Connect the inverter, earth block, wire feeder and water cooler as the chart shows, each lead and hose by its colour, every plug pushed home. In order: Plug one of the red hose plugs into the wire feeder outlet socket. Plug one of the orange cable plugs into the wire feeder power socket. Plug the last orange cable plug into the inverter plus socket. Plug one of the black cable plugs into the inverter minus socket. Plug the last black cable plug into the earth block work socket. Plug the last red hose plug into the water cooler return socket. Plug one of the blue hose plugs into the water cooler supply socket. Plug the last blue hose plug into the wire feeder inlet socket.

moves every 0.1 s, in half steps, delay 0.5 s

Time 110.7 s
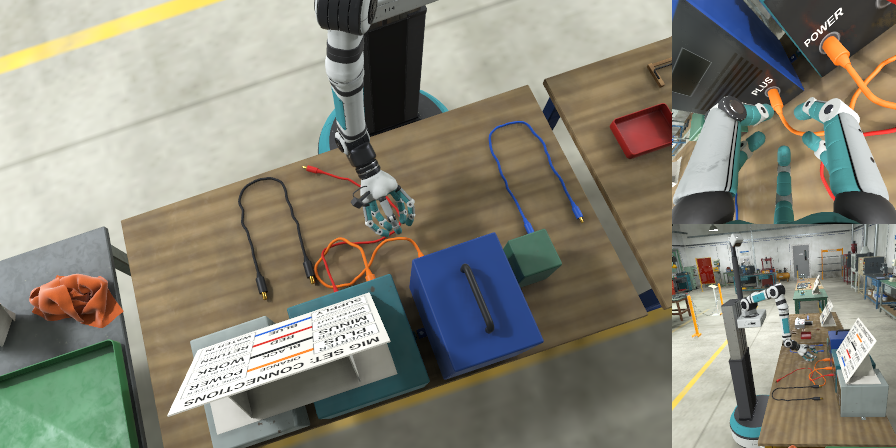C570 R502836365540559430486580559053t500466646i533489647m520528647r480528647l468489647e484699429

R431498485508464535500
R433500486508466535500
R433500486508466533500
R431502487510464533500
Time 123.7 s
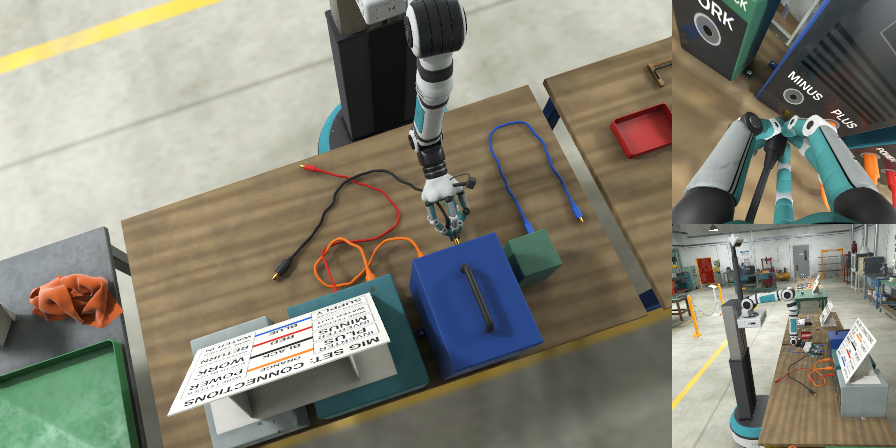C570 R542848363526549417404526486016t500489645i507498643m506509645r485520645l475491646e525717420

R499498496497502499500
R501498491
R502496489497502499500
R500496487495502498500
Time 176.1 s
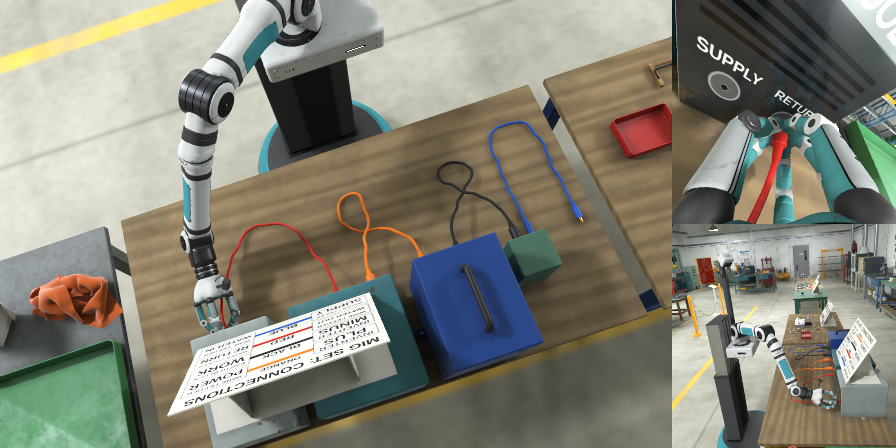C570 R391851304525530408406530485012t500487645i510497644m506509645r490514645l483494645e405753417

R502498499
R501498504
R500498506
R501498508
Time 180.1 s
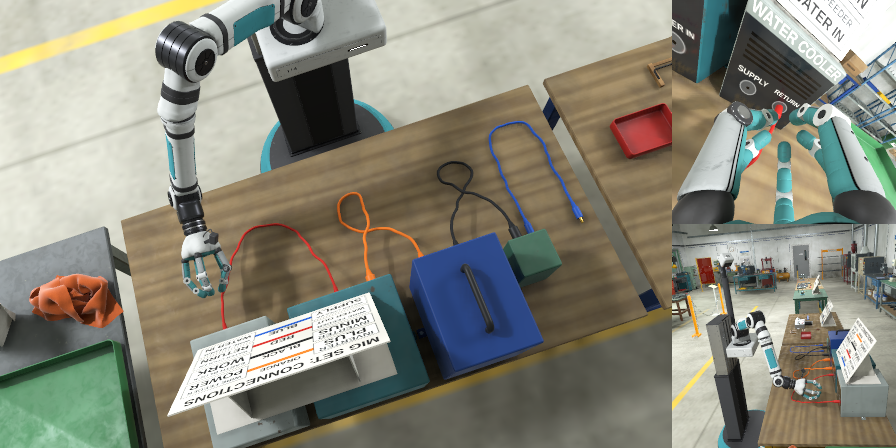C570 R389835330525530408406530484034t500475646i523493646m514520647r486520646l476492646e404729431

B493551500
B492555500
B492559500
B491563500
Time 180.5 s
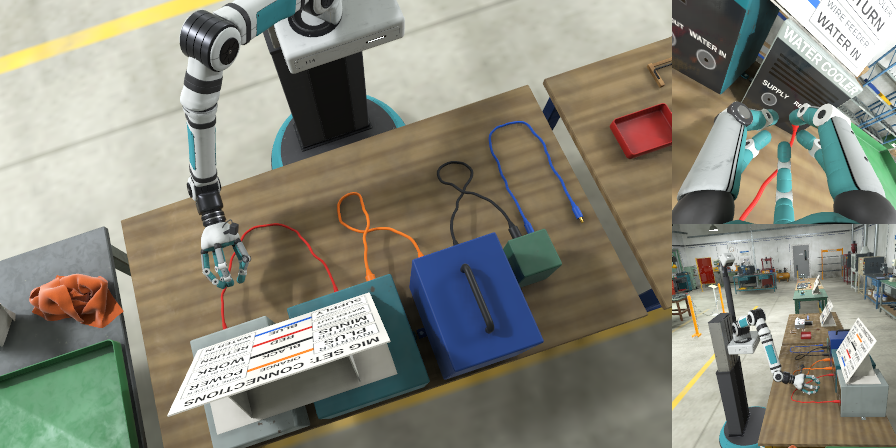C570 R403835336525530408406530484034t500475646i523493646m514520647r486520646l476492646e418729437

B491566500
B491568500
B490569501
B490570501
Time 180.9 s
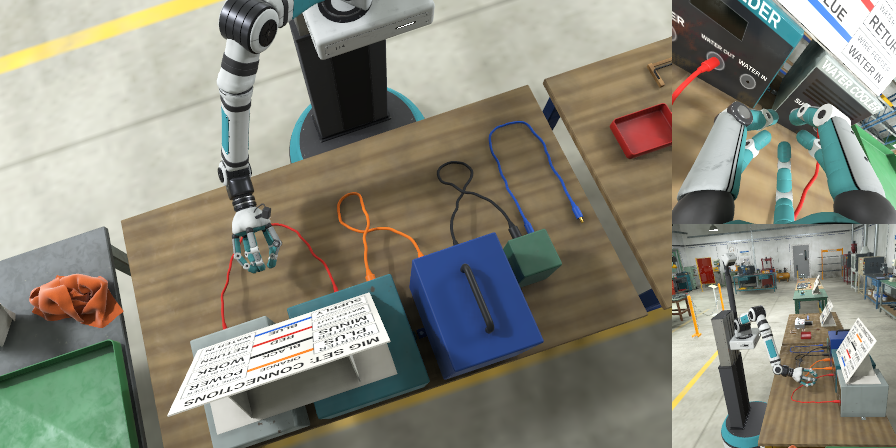C570 R425835346525530408406530484034t500475646i523493646m514520647r486520646l476492646e440729447

B490571500
B490572500
B490571500
B490570500
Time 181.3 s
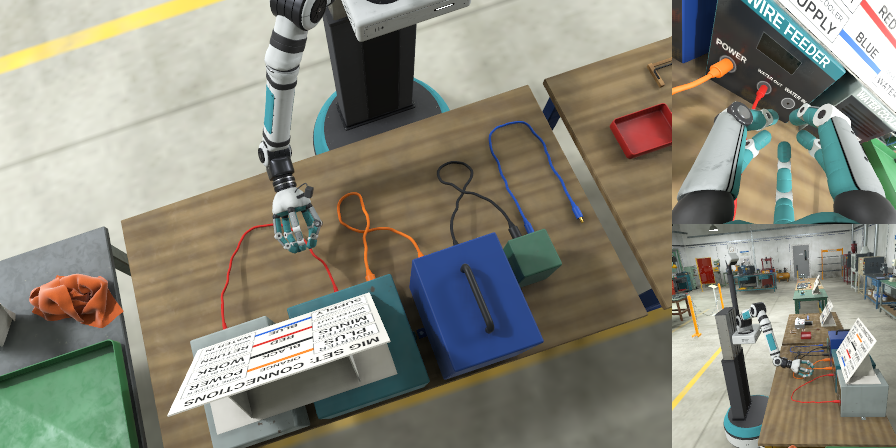C570 R452835358525530408406530484034t500475646i523493646m514520647r486520646l476492646e467729460

B490568500
B491566500
B491563500
B492559500
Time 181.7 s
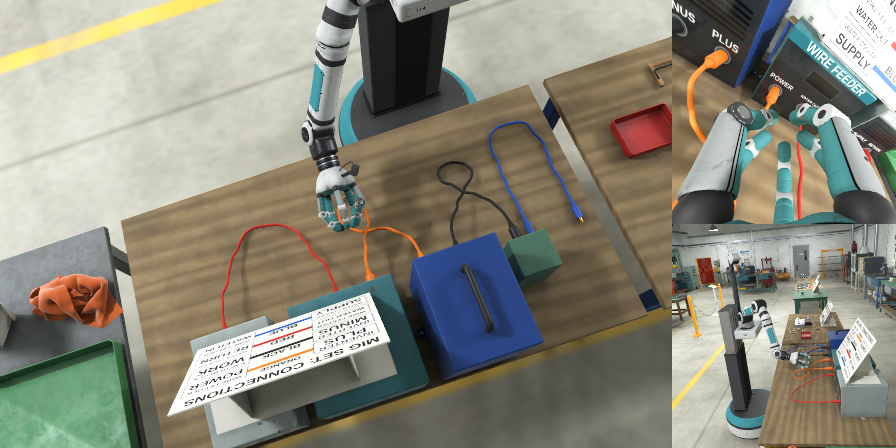C570 R481835372525530408406530484034t500475646i523493646m514520647r486520646l476492646e496729473

B492555500
B493552500
B493547500
B494542500
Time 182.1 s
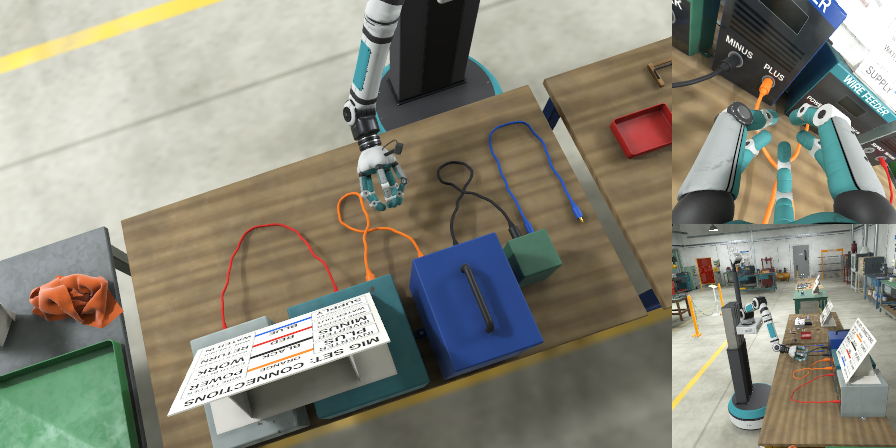C570 R507835384525530408406530484034t500475646i523493646m514520647r486520646l476492646e522729485

B495536500
B496531500
B497525500
B498518500
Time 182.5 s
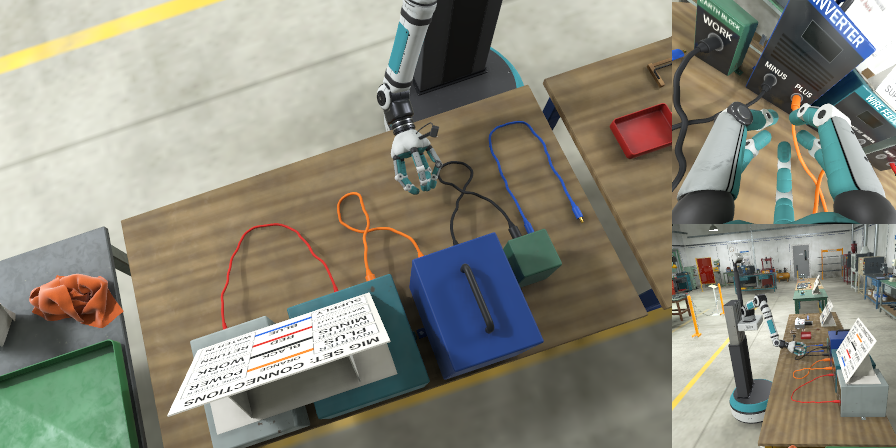C570 R528835393525530408406530484034t500475646i523493646m514520647r486520646l476492646e543729494

B498512500
hold
hold
hold
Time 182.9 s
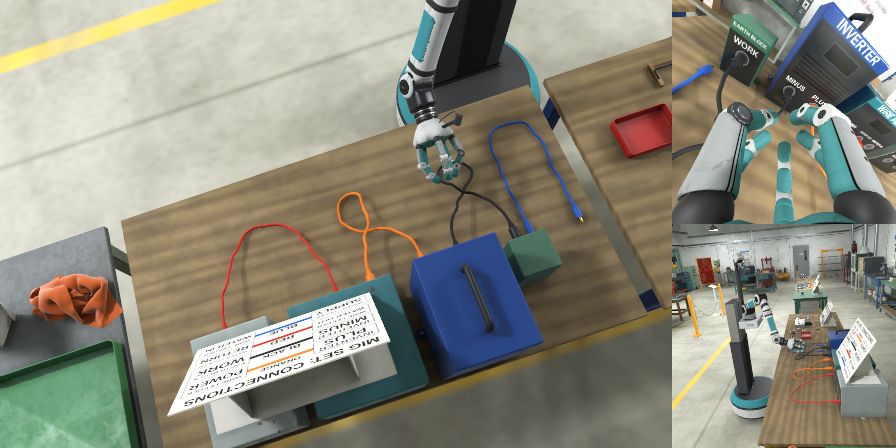C570 R541835399525530408406530484034t500475646i523493646m514520647r486520646l476492646e556729500

hold
hold
R525498499507490491500t500499500i502499500m501501500r499501500l499500500
R550498491516480481500t500495500i505498500m503504500r497504500l495499500
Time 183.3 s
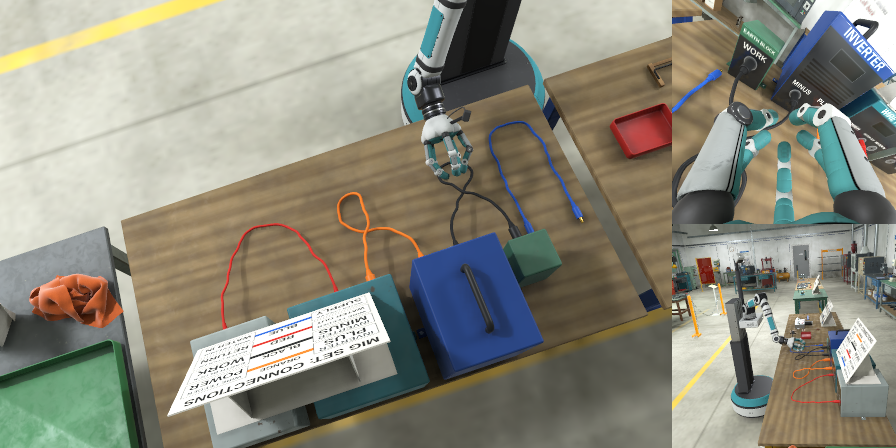C570 R544835400525530408406530484034t500475646i523493646m514520647r486520646l476492646e559729502

R565498486522474479500t500494500i506498500m504505500r496504500l494498500
R573500485527472481500m503504500
R580500484535470484500
R583498483540470487500
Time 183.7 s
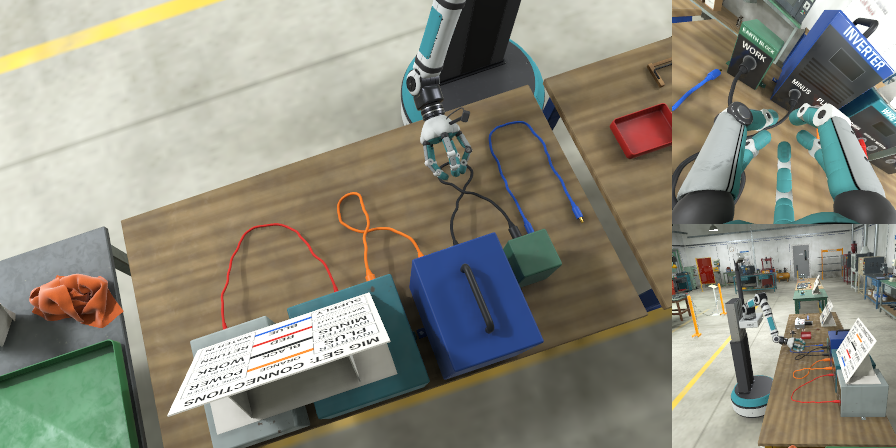C570 R546835400528531409407533482034t500475646i523492646m515520647r485521646l476492646e559729501

R587498481543474494500
R591500480544476502500
R591498480542480509500
R592498482543484516500
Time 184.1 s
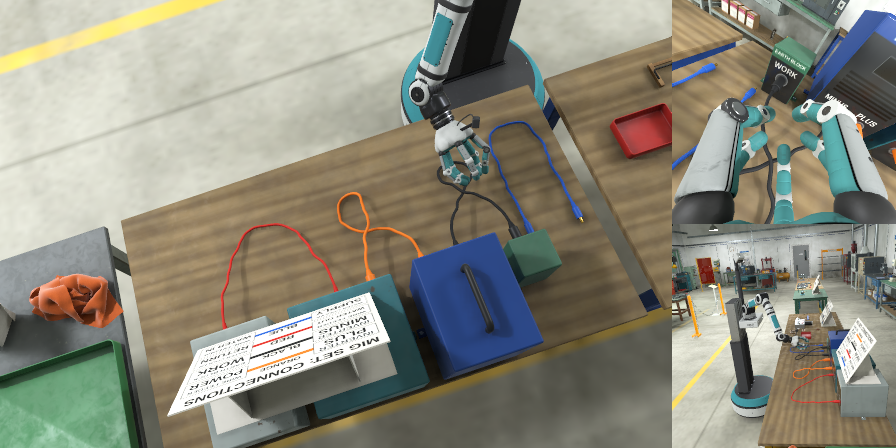C570 R562836397550543425418550473045t500469646i529491646m518525647r482524646l471491646e563729499

R592498482540488521500
R592500482536492527500
R593500481532496533500
R593500481527500537500
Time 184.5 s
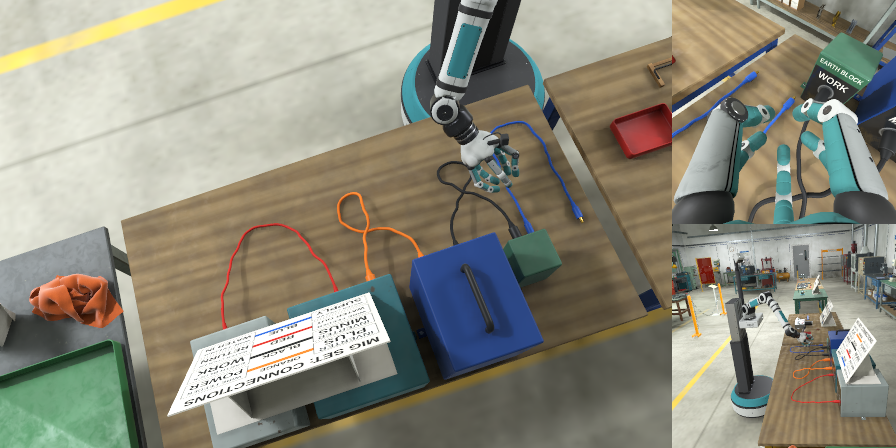C570 R581837393561563452422558477046t500469646i529490646m518525647r482525646l470490646e573729493

R594504483521504539500
R592508484516508541500
R584516485510510541500
R573528489504510537500
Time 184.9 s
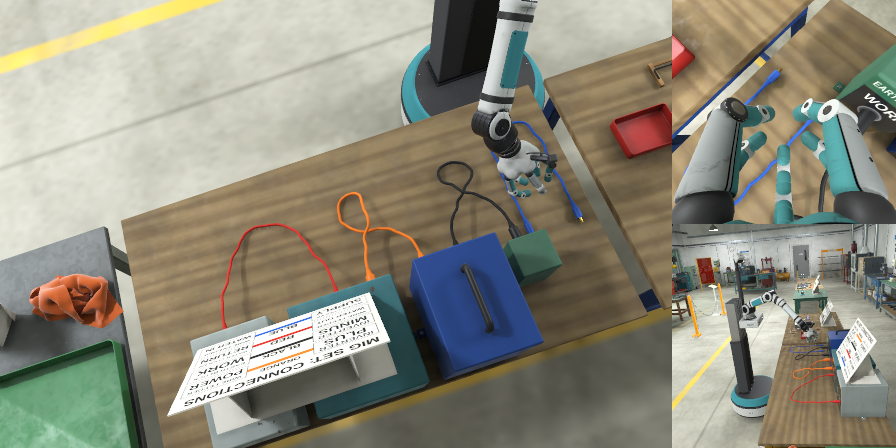C570 R601838390549584476413547486046t500469646i529490646m518525647r482525646l470490646e588729489

R557540491502510527500
R540542493499508520500
R521526498
R507506502
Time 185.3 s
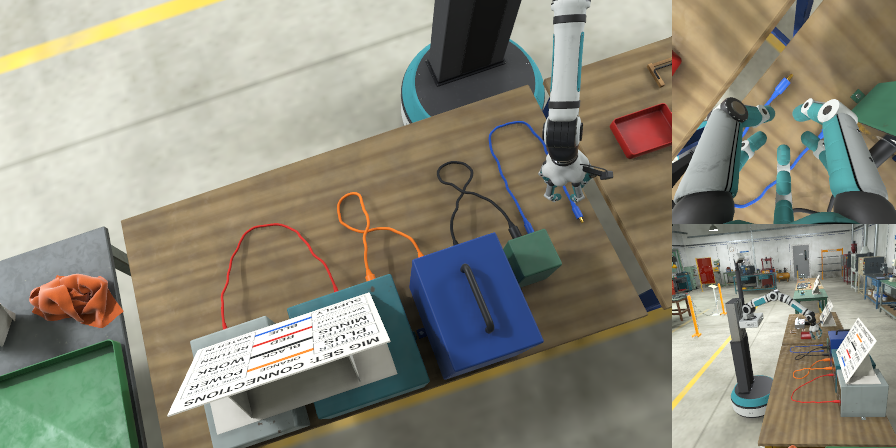C570 R620841386520597486402520494046t500469646i529490646m518525647r482525646l470490646e606733485

R497498503500500500500
hold
hold
hold
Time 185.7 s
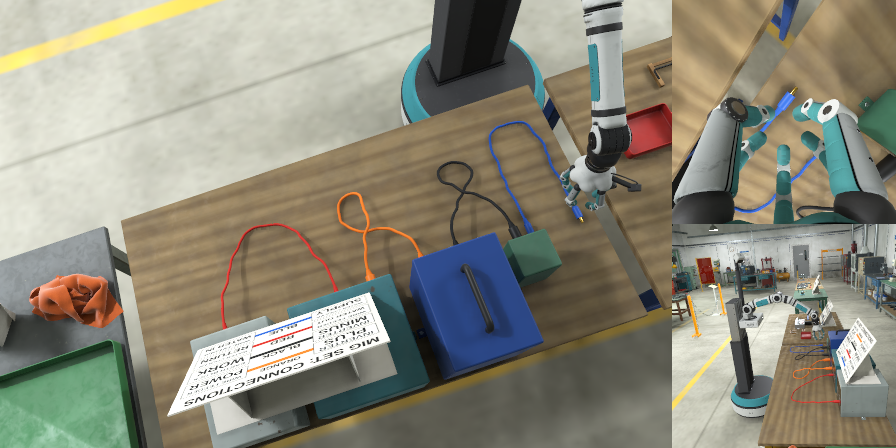C570 R629849384504599486400504500046t500469646i529490646m518525647r482525646l470490646e615739484

hold
hold
R498498501
hold
R496498501
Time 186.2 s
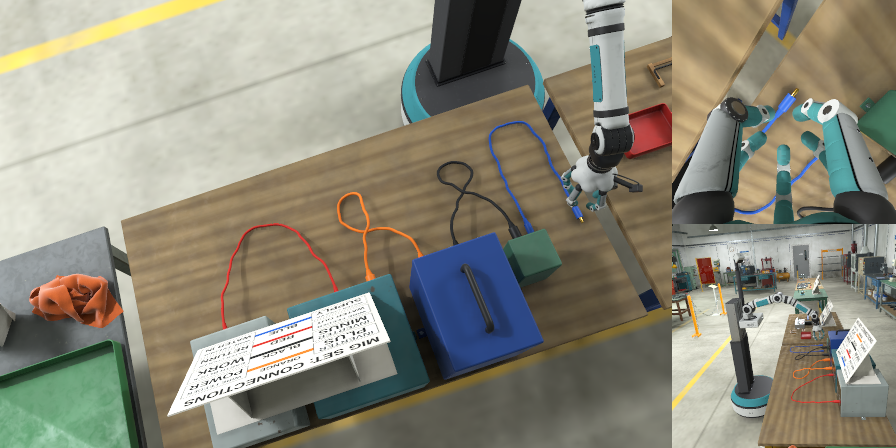C570 R629849384504599486400504500046t500469646i529490646m518525647r482525646l470490646e615740484

hold
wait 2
R500516496500502500500
R502536489
R503548486500504500500
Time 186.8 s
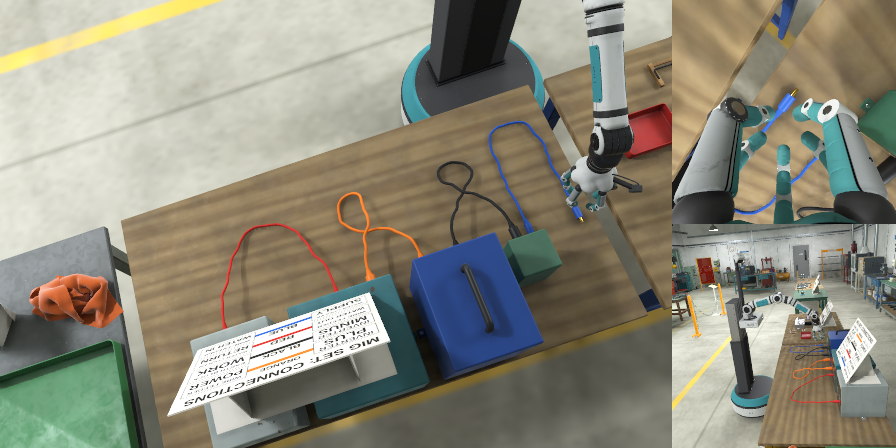C570 R629849384504599486400504500046t500469646i529490646m518525647r482525646l470490646e615740483

R503548486
R503546492499502498500
R501540497
R500530500
R498522501
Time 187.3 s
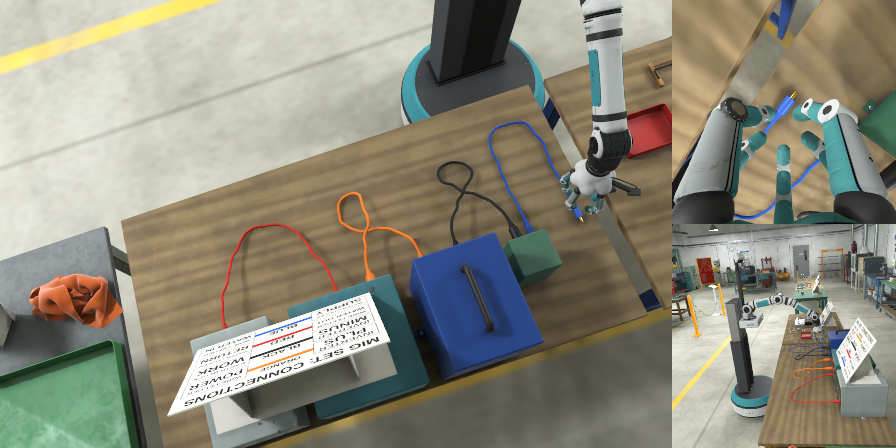C570 R629854382504599486400504501046t500469646i529490646m518525647r482525646l470490646e615747481

R499516503
R498508501
R499506503
Ri500500501
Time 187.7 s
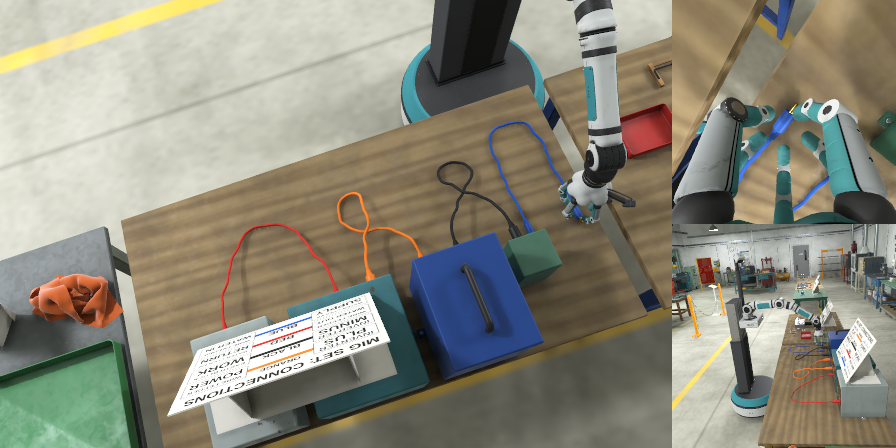C570 R630864381504599486400505502046t500469646i529490646m518525647r482525646l470490646e615756480

hold
Rr500501501
hold
Rt500503500i496501500m498497500r502498500l503501500
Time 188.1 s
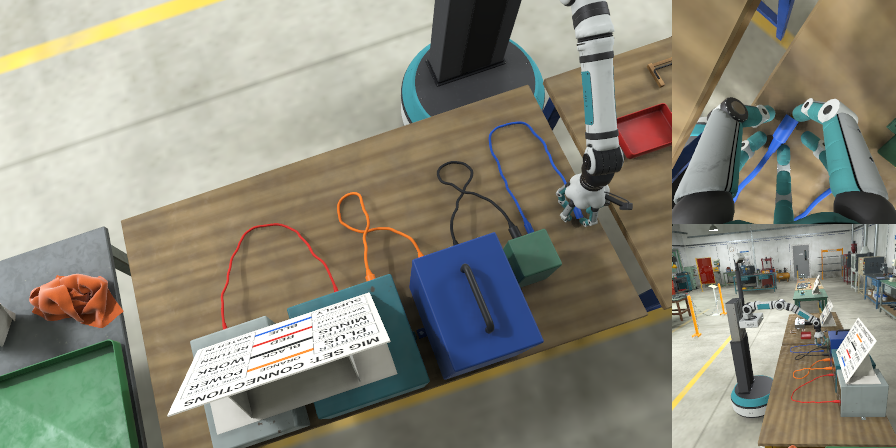C570 R630867380505599486400505502046t500469646i529490646m518525647r482524646l470490646e615758480

Rt500504500i495502500m497496500r503497500l504501500
Ri495502500r503497500
Rt500504500i495502500m497496500r503497500l504501500
Rt500504500i495501500m498497500r503496500l504501500
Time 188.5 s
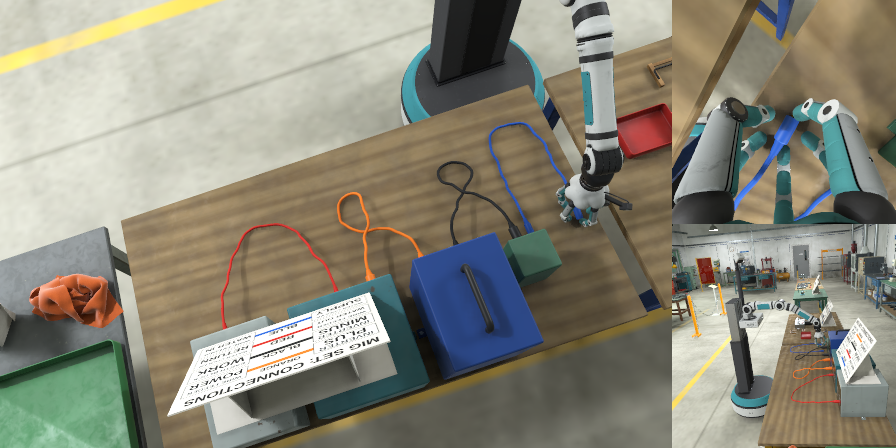C570 R630867380505599486400505502046t500469646i530491647m518525647r482524646l471490646e615759480

Rt500502500i498500500m500499500r501499500l502501500
Rt500503499i494501498m497496498r503496498l504502498
Ri495502498m497495498r503496498l504502498
hold
